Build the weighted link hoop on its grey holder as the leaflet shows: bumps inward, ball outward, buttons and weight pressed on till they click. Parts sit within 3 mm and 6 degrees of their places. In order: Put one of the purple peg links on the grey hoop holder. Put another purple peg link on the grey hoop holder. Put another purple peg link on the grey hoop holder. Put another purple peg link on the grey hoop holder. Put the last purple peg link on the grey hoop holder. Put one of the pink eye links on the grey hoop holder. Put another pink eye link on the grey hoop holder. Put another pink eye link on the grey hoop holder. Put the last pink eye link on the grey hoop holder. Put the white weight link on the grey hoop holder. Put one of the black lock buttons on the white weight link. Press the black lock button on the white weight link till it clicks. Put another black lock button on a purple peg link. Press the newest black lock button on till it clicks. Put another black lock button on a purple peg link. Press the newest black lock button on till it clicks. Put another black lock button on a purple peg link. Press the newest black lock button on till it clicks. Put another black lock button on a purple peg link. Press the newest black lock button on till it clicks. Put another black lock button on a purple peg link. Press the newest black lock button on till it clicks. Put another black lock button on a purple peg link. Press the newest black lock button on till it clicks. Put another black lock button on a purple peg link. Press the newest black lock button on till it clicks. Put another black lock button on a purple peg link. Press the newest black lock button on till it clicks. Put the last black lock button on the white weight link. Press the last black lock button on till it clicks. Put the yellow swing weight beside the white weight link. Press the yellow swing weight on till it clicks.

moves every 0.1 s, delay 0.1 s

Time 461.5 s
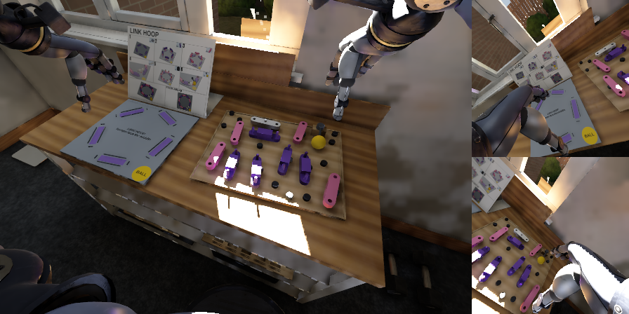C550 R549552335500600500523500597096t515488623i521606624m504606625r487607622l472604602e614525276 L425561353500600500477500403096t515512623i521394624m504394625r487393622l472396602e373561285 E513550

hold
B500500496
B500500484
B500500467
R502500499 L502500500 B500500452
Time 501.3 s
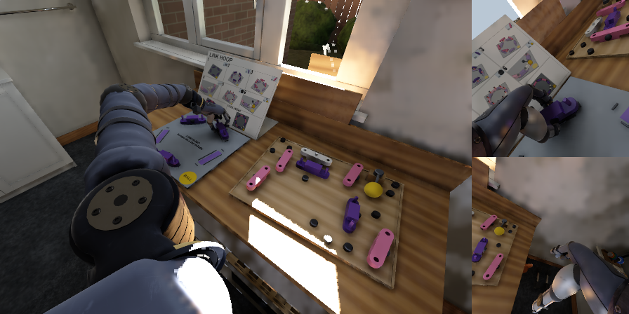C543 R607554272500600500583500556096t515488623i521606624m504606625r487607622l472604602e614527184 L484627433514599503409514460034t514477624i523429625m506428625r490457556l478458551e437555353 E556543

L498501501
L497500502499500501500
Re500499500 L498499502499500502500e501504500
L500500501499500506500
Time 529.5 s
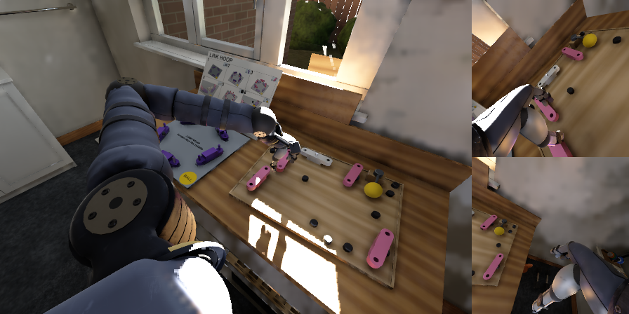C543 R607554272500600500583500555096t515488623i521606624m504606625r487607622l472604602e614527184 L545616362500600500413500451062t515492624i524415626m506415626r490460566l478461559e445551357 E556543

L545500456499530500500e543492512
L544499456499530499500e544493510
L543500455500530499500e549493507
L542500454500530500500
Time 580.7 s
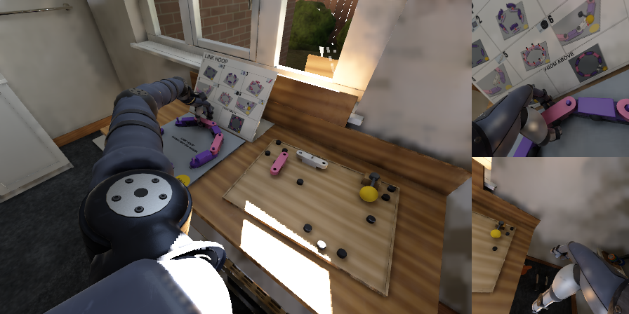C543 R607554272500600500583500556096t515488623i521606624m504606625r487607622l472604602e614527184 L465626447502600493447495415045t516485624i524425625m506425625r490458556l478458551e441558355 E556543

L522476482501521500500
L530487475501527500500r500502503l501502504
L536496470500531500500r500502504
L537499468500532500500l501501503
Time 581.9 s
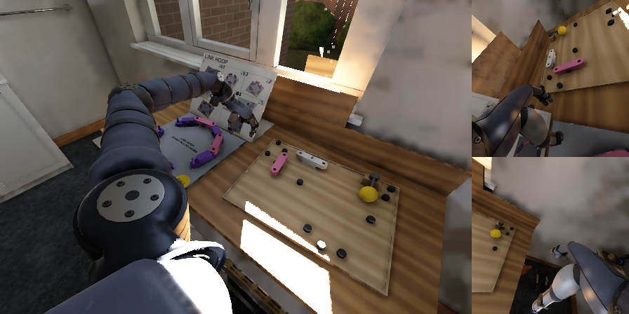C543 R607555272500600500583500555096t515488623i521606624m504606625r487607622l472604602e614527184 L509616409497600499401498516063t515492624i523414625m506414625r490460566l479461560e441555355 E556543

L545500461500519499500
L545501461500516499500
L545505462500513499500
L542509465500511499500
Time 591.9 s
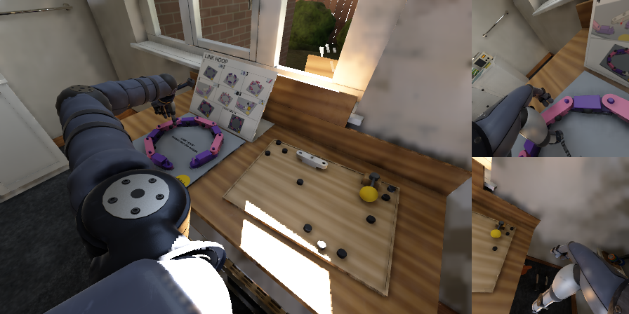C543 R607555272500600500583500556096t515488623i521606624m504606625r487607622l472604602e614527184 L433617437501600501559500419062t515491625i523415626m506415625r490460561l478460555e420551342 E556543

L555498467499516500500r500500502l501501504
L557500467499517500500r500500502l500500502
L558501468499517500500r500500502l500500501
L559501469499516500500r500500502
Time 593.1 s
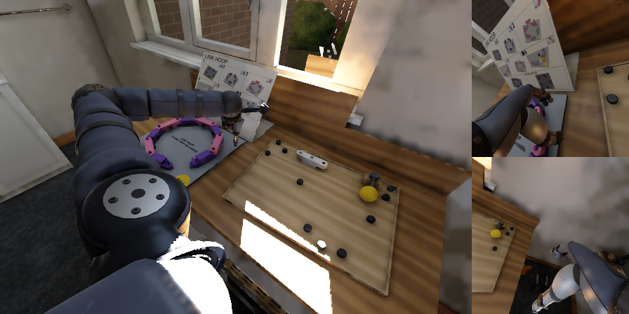C543 R607554272500600500583500555096t515488623i521606624m504606625r487607622l472604602e614527184 L504616402500600500494500400063t515492624i523414626m506415625r490460566l478461559e427553347 E556543

L563500482500516500500
L563500483500517500500e539505519
L563500484500517499500e541504516
L563499486500516499500e543504514
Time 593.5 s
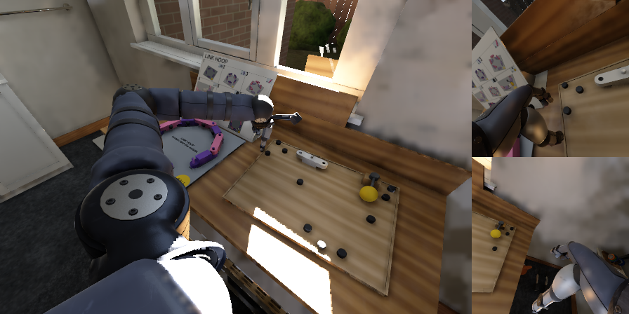C543 R607554272500600500583500555096t515488623i521606624m504606625r487607622l472604602e614527184 L535616394500600500467500406063t515492624i523414626m506415625r490460566l478461559e447556357 E556543

L563500487500516500500e547505512
L564500488500516500500e548504509
L563503489500516500500e551504506
L559507491500514500500
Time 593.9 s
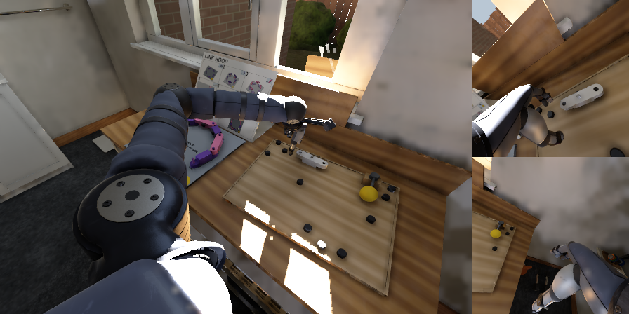C543 R607554272500600500583500555096t515488623i521606624m504606625r487607622l472604602e614527184 L559616389500600499448499415063t515492624i523414626m506415625r490460566l478461559e462558361 E556543

L542513494501510499500
L523517497501506499500
L507512500
hold
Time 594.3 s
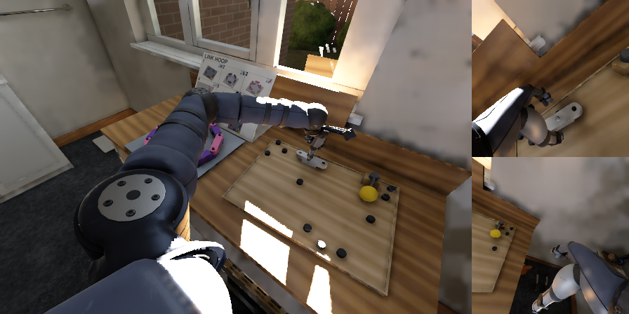C543 R607554272500600500583500556096t515488623i521606624m504606625r487607622l472604602e614527184 L574622387499600500437500422063t515492624i523414626m506415625r490460566l478461559e479561361 E556543

hold
hold
L500500500
hold
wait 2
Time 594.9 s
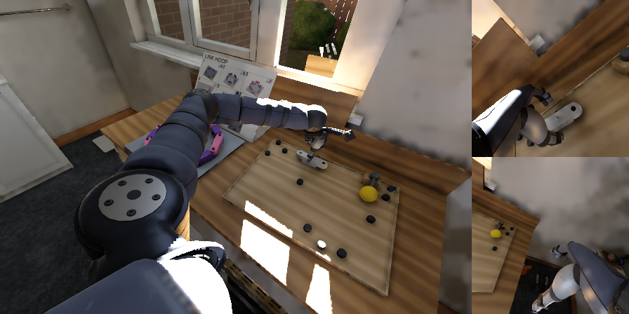C543 R607554272500600500583500556096t515488623i521606624m504606625r487607622l472604602e614527184 L574622387500600500437500422063t515492624i523414626m506415625r490460566l478461559e479561361 E556543

L500509501t500495500i501504500m500505500
L500518501499500500500
L500520501i500504500m500505500
L501515500t500496500i500505500m500505500
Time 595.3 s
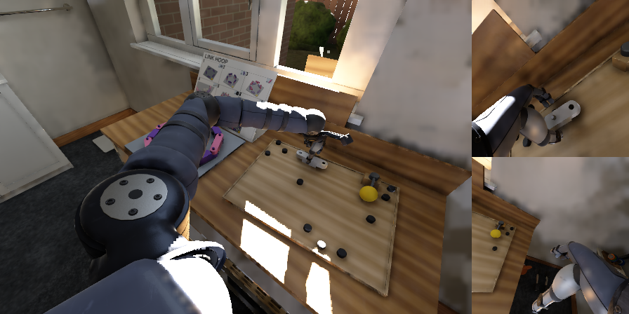C543 R607554272500600500583500555096t515488623i521606624m504606625r487607622l472604602e614527184 L574628387500600499437499422054t515488625i524418626m506419625r490460566l478461559e479564360 E556543

L500508500t500496500i500505500m500505500
L500503500t500496500i500505500m500505500
L500500500t500496500i500506500m500505500
Lt500496500i500506500m500505500
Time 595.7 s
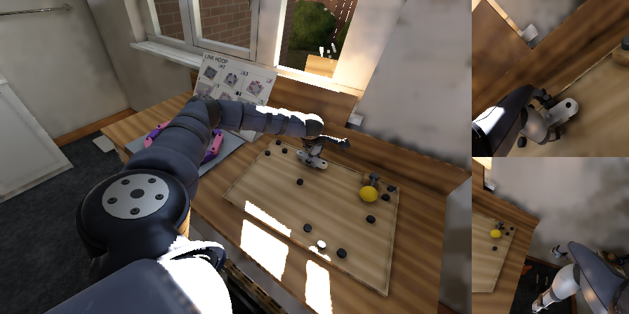C543 R607554272500600500583500555096t515488623i521606624m504606625r487607622l472604602e614527184 L574630387500600499437499422043t515483625i524425626m506426625r490460566l478461559e480565360 E556543

Lt500496500i500506500m500505500
Lt500496500i500506500m500505500
Lt500496500i500506500m500505500
Lt499500500m500500499
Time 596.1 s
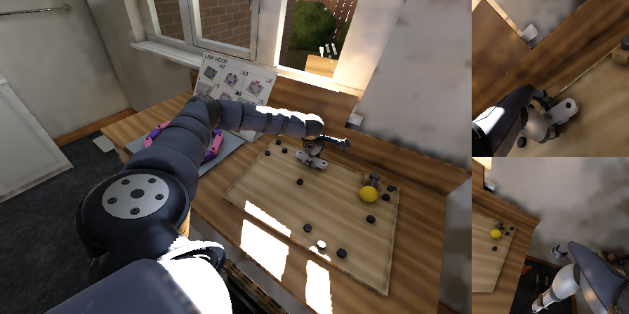C543 R607554272500600500583500555096t515488623i521606624m504606625r487607622l472604602e614527184 L574630387500600499437499422034t515480625i524432626m506431626r490460566l478461559e480565360 E556543

Lt500494499i499503499m500502499
Lt501487497i499504498m500505498r500500497l501500498
hold
L500499500t501489498i499505499r500500497l501500497
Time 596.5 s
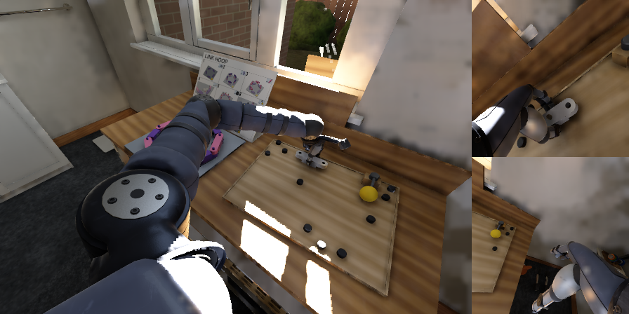C543 R607554272500600500583500555096t515488623i521606624m504606625r487607622l472604602e614527184 L574630387500600499437499422032t515479624i524432625m506431625r490460564l479461558e480565360 E556543

L500494500r500500497
L500486500l500500498
L500475500r500500497l500500498
L500469499
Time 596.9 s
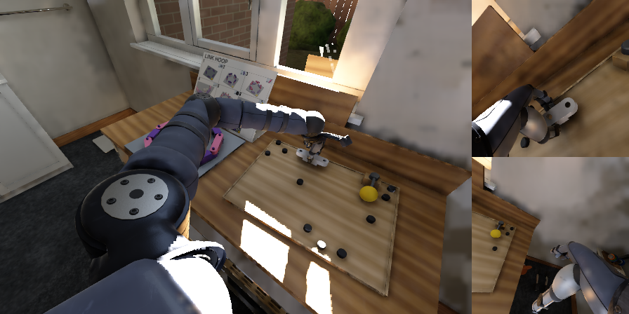C543 R607554272500600500583500556096t515488623i521606624m504606625r487607622l472604602e614527184 L574626387500600499437500422032t515479624i524432626m506431625r490460561l479460555e479564360 E556543

L500477499r500499497l500499498
hold
L499499500500500500500
Lr500499498l500499498
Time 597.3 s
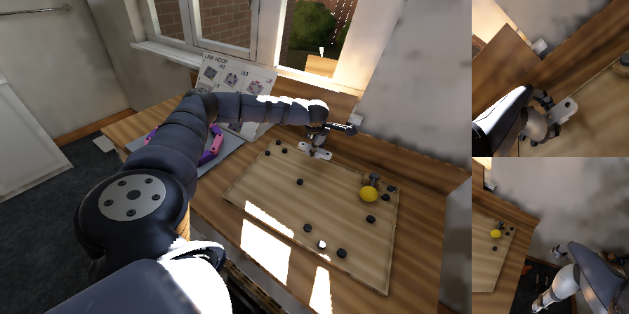C543 R607554272500600500583500556096t515488623i521606624m504606625r487607622l472604602e614527184 L574619387500600500437500422032t515479624i524432626m506431625r490459558l478459553e478561361 E556543

L500500500
hold
Lr499498499
hold
L499498500
L493492500500499500500e494493501
L483485499500497500500
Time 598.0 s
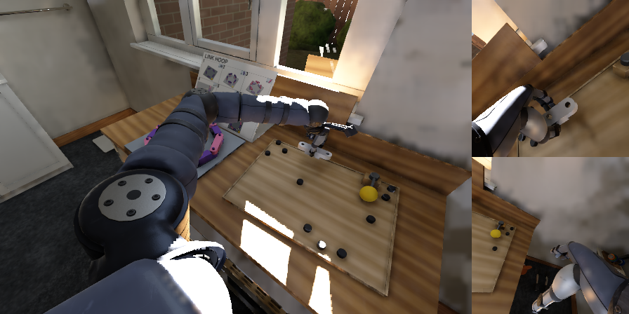C543 R607554272500600500583500556096t515488623i521606624m504606625r487607622l472604602e614527184 L574619387500600500437500422032t515479624i524432626m506431625r490457556l478459551e477560361 E556543

L464487498500494500500
L447493497500491500500
L439498497500489500500
L438499497500489500500t500488497i500506498m500506498
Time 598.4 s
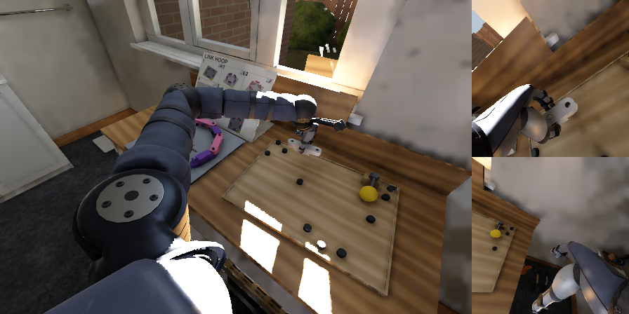C543 R607554272500600500583500556096t515488623i521606624m504606625r487607622l472604602e614527184 L557614386500600500446500416032t515479624i524432626m506431625r490457556l478459551e459558360 E556543

L438500497499489500500t500487497i499507498
L438500497499489501500t500486497i499507498m500507498
L437500497500489501500
L438500497500490501500
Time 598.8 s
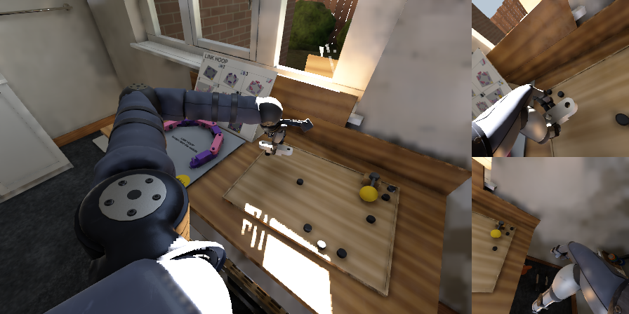C543 R607554272500600500583500556096t515488623i521606624m504606625r487607622l472604602e614527184 L534614386501600500458500409032t515478624i524433625m507431625r490457556l478459551e443556356 E556543

L438500497500490500500
L438499496499489500500
L438500496499489501500e456491465
L439500497500489501500e459494462
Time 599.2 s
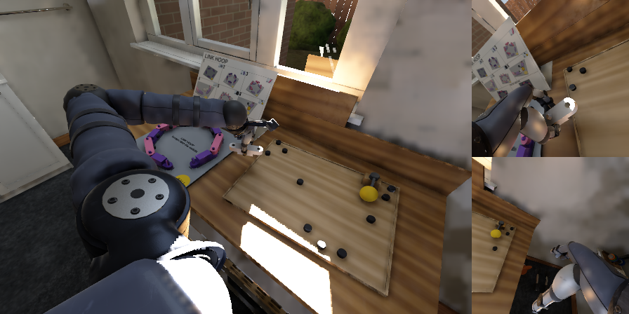C543 R607554272500600500583500556096t515488623i521606624m504606625r487607622l472604602e614527184 L507614384501600500473500404032t515478624i524433625m507431625r490457556l478459551e422551344 E556543

L439500497500490500500
L438500497499490500500
L438500497499489501500
L439500497500489501500e474490455
